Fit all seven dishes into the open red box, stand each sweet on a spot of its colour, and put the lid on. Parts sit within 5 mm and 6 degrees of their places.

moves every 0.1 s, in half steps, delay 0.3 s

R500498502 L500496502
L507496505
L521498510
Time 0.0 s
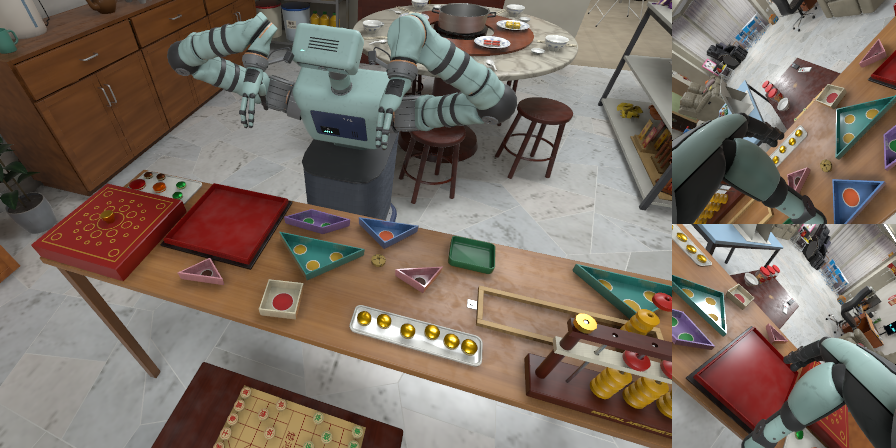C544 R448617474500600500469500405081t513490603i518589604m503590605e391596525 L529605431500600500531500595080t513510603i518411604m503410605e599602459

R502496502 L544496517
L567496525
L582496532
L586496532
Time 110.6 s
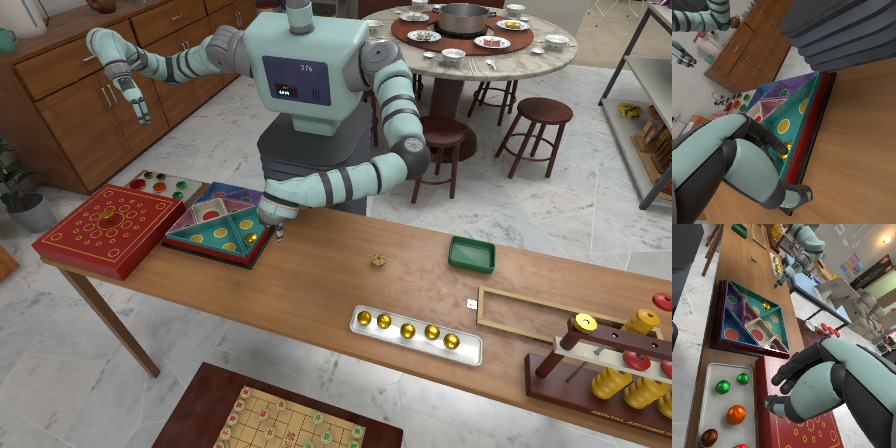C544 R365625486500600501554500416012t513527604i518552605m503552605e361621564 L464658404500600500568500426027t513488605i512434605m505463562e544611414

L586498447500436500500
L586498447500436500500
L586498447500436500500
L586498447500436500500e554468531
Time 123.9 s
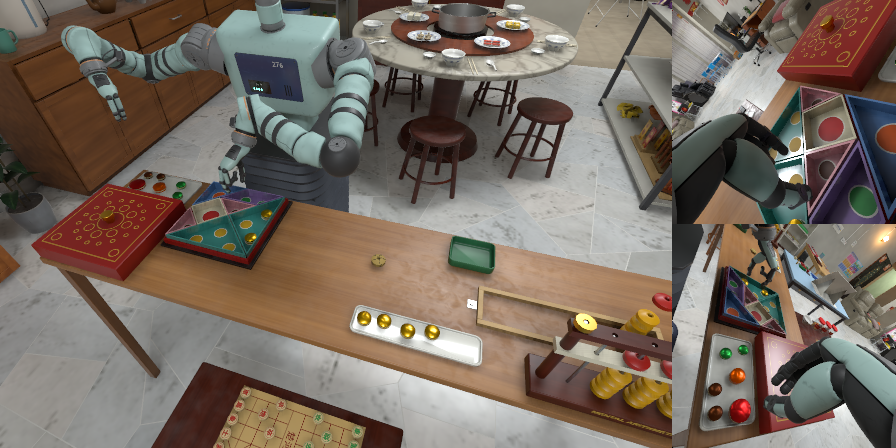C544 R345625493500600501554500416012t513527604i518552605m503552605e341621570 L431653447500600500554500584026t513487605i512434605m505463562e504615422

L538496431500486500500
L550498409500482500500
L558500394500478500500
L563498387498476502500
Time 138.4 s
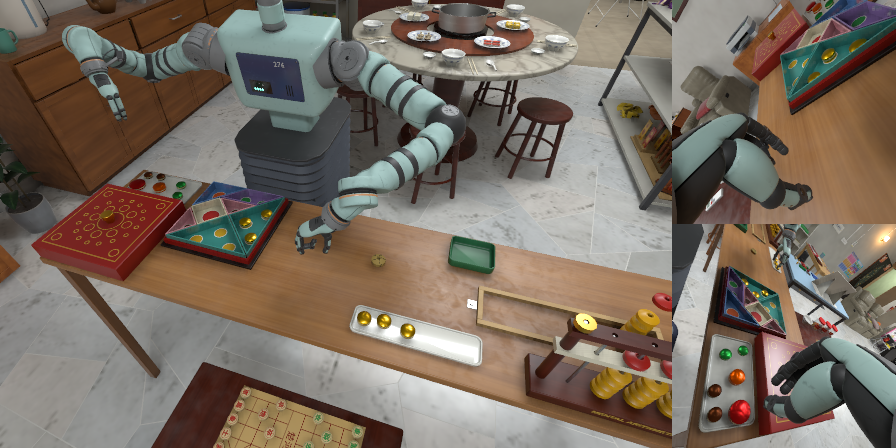C544 R345625493500600501554500416012t513527604i518552605m503552605e341621570 L489658389500600500599500511026t513488605i513434605m506463562e564605438

L558498453500434500500
L560498453498434500500
L560496453498434500500
L558496453500434500500
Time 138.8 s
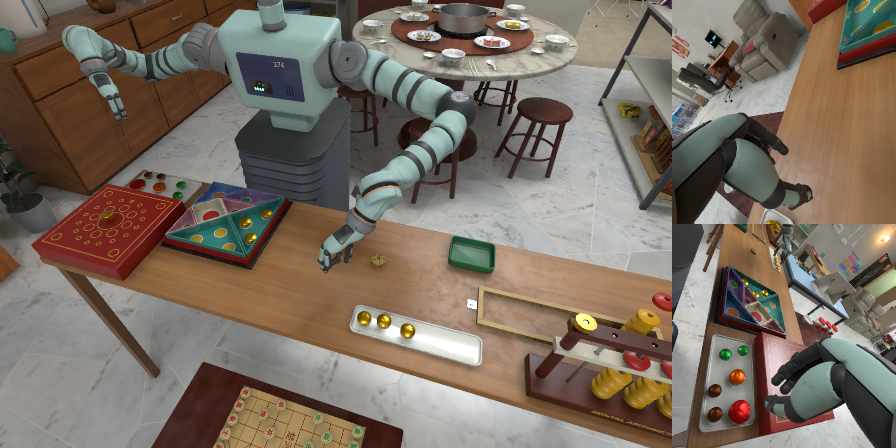C544 R345625493500600501554500416012t513527604i518552605m503552605e341621570 L502658378500600500582500558026t513488605i513434605m506463562e570599443

L559496451500434498500
L561498451498434498500
L560498453498434498500
L558498453500434498500
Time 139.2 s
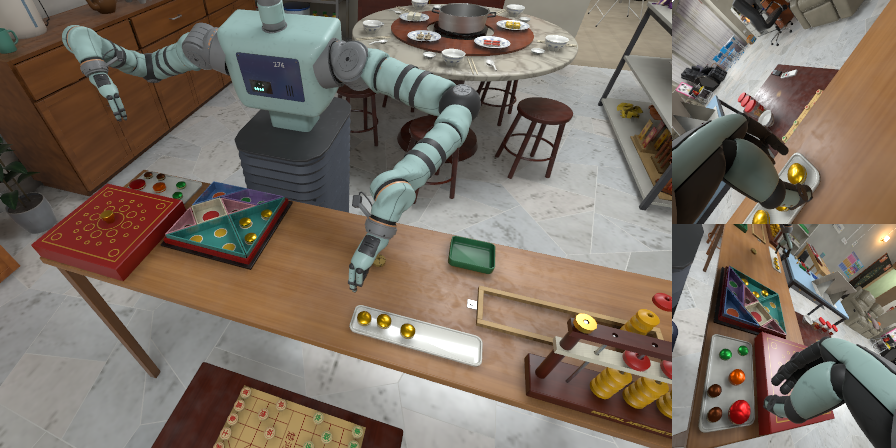C544 R345625493500600501554501416012t513527604i518552605m503552605e341621570 L514658369499600500549500587026t513488605i513434605m506463562e571596444

L556500455500434500500
L554506458498438500500e470514471
L549510461498446498500
L535518471500460498500
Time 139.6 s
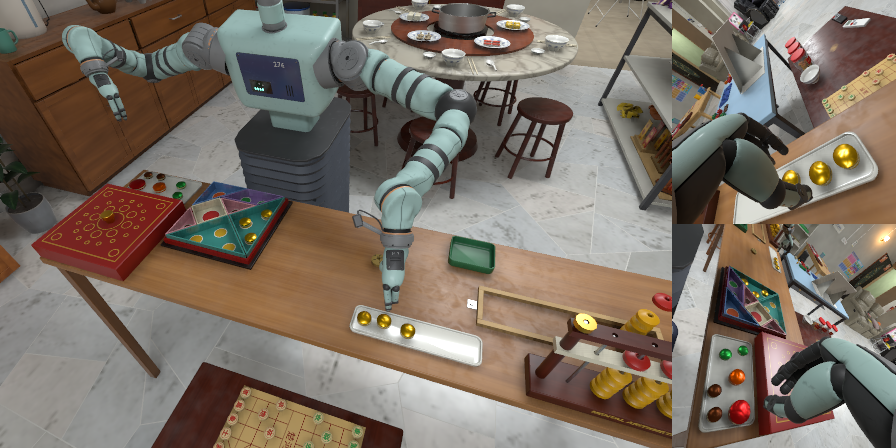C544 R345625493500600501554501416012t513527604i518552605m503552605e341621570 L527658358499600500501500600026t513488605i513434605m506463562e569597442

L523522482500472498500
L512520492500484498500
L504516499
L502508502
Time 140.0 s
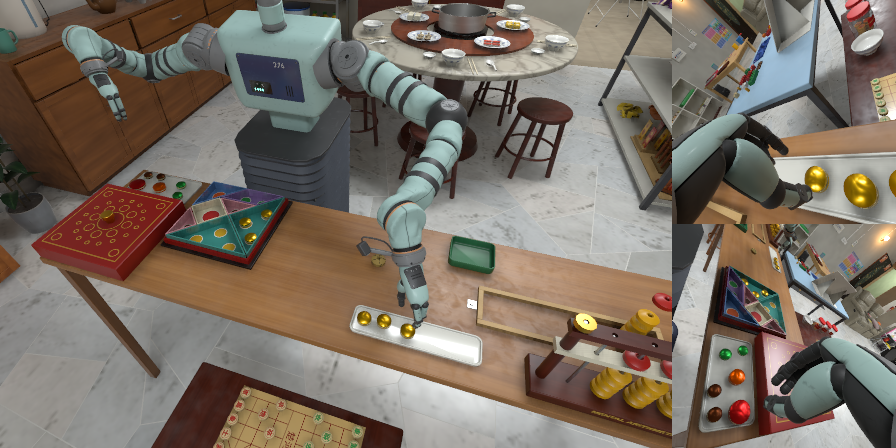C544 R345625493500600501554501416012t513527604i518552605m503552605e341621570 L538662349499600500460500592026t513488605i513434605m506463562e563601437

hold
hold
hold
hold
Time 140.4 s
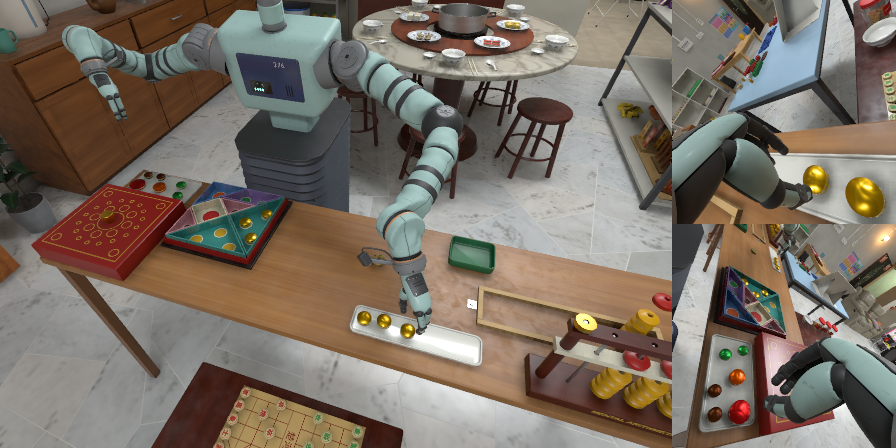C544 R345625493500600501554501416012t513527604i518552605m503552605e341621570 L539665348500600500455500590026t513488605i513434605m506463562e561603435

L498498502
hold
L500496502
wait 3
L500504502
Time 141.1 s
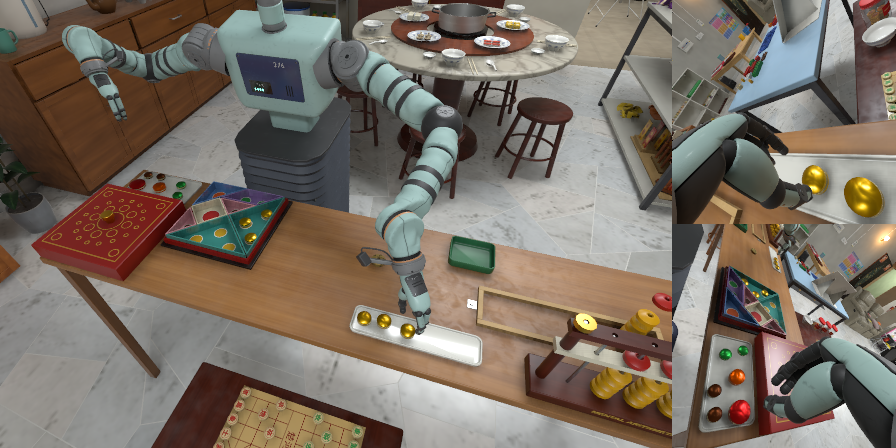C544 R345625493500600501554501416012t513527604i518552605m503552605e341621570 L539665348500600500456500590026t513488605i513434605m506463562e561603435

L499512504
L501522504
L501532504500498500500
L501534504
L502528502t500496500i500503500
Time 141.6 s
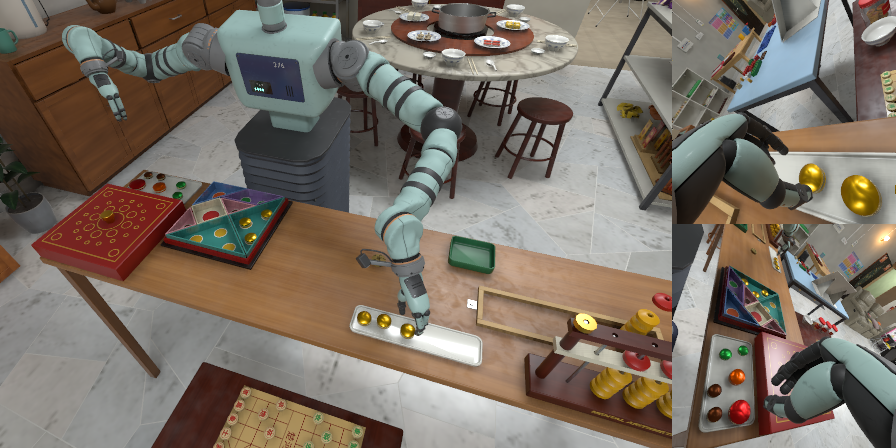C544 R345625493500600501554501416012t513527604i518552605m503552605e341621570 L539667348500600500456500590026t513488605i513434605m506463562e561604435

L502520502t500494500i500505500
L500510502i500505500
L500502502t500495500i500505500
L502498502t500495500i500505500
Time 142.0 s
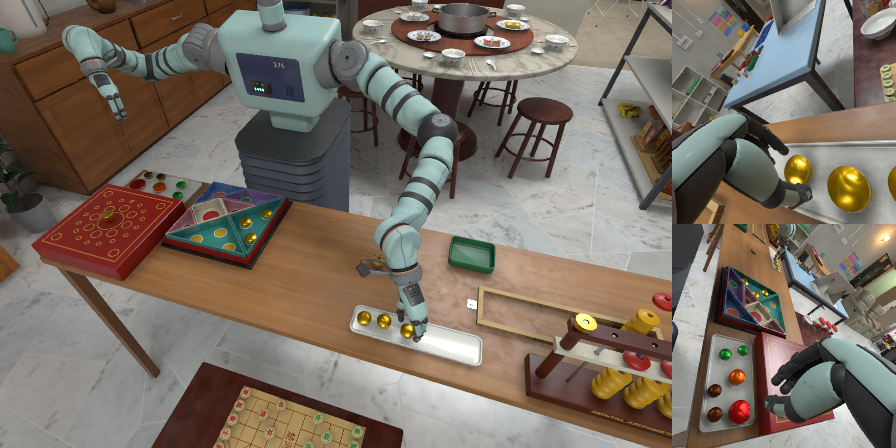C544 R345625493500600501554501416012t513527604i518552605m503552605e341621570 L539675349500600500455500589024t513486605i513435605m506463562e559608435

Lt500495500i500505500
Lt500497499i500503499
Lt500494498i501506498m500500498
Lm500500497
Lt500493499i501508499
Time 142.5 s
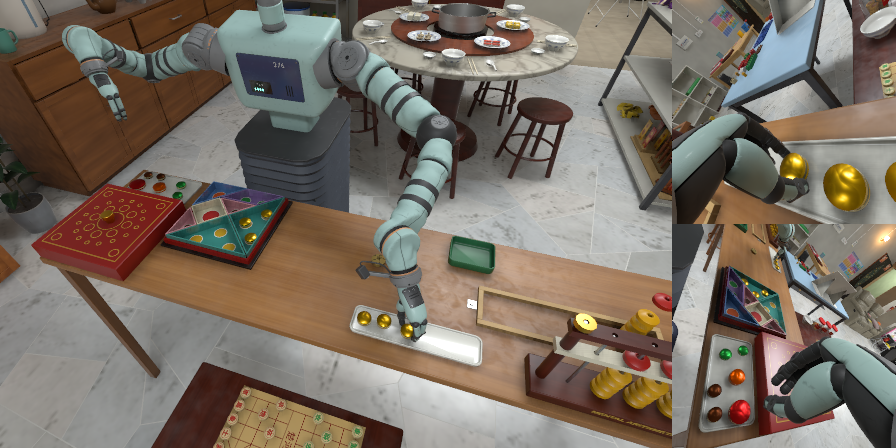C544 R345625493500600501554501416012t513527604i518552605m503552605e341621570 L539676349500600500455500589017t513481605i512440606m506463562e559609435

L500488502i501507499m500500497
L500478502
L500460502m500500497
L497444504500502500500
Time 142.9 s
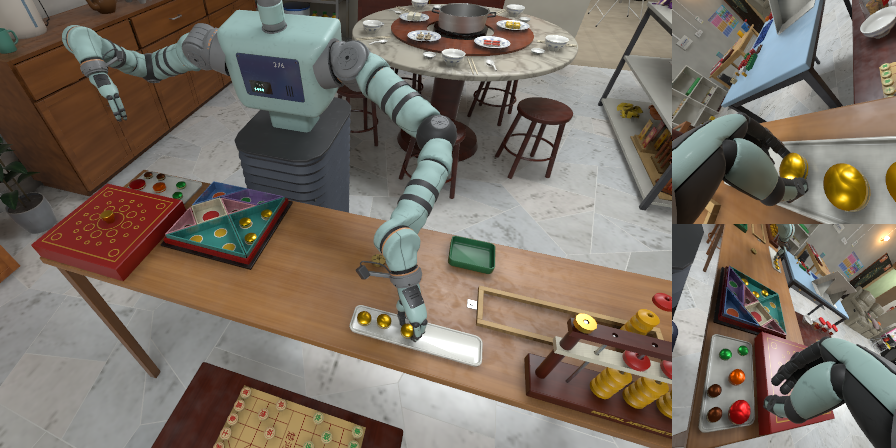C544 R345625493500600501554501416012t513527604i518552605m503552605e341621570 L539676349500600500455500589016t513480604i513441605m506463559e559609435

L486440510500510500500
L473442518500520500500
L452456531500534500500
L432472541502548500500
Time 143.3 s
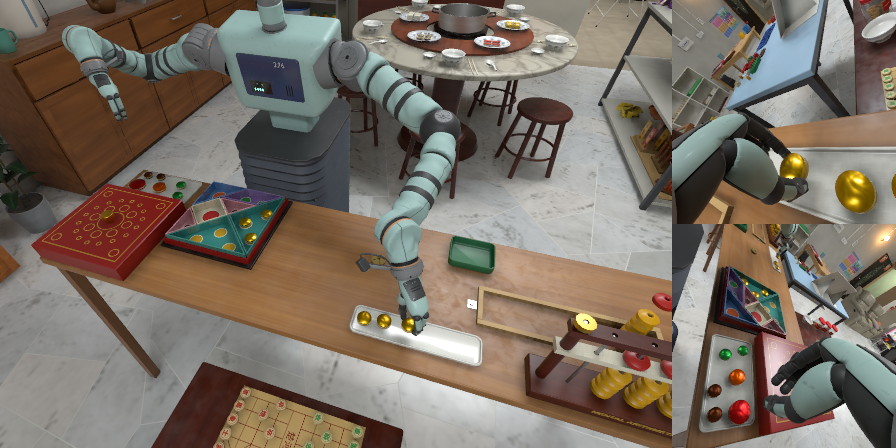C544 R345625493500600501554501416012t513527604i518552605m503552605e341621570 L538668349500600500455500590015t513480605i513441605m506463556e561605435

L417486549502558500500e513486510
L408494554502564500500e509488508
L406498555502566502500
L403498557502568502500
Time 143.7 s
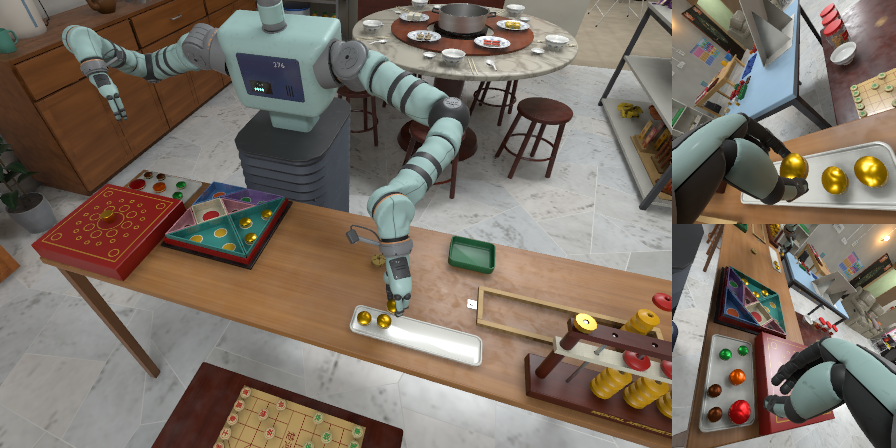C544 R345625493500600501554501416012t513527604i518552605m503552605e341621570 L530660354500600499474501597015t513480605i513441605m506463556e565600438

L403498557500568502500
L404498555500568502500
L404498555502568502500t501493499m500500499
L403498557502568502500
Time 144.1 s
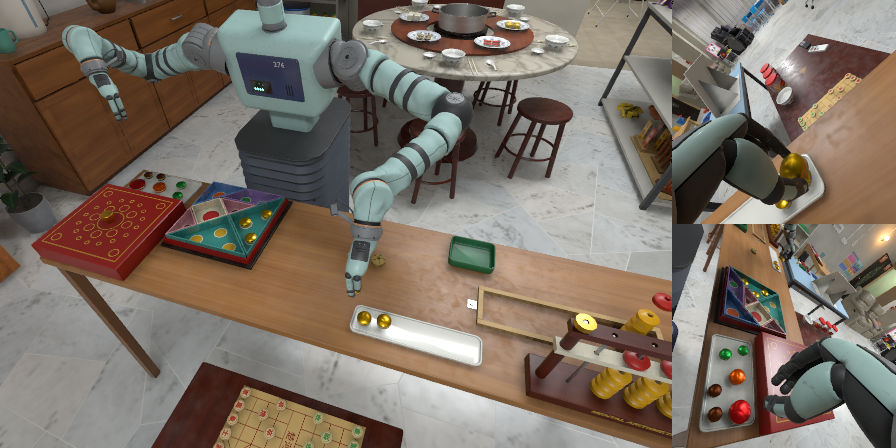C544 R345625493500600501554501416012t513527604i518552605m503552605e341621570 L508659367501600500528500596015t513480605i513441605m506463556e567598439

L403498557502566500500
L401498557502568500500
L403498557500568502500
L404496555500566502500
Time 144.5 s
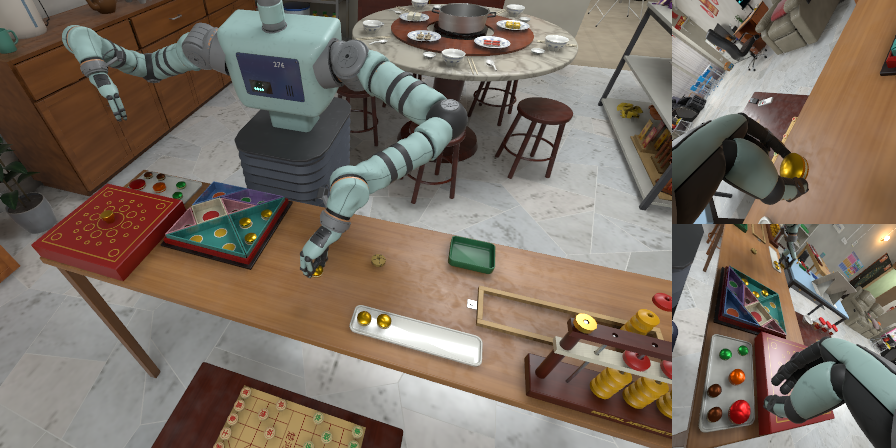C544 R345625493500600501554501416012t513527604i518552605m503552605e341621570 L487659378500600500571500570015t513480605i513441605m506463555e563601436

L404496555502566502500
L405496557502568500500
L405498557500566500500
L408500556500564502500
